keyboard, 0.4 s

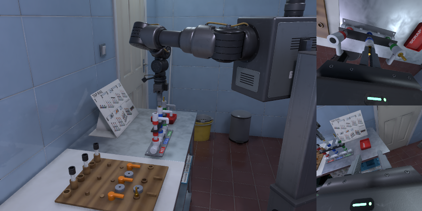R 471 388 1532, -86 35 37, 39 0 92, 48. L 6 442 1308, -1 100 0, 23 0 97, 6. Camera 682, 0 33 94, 100 1 0

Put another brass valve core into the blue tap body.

L> f9 x6
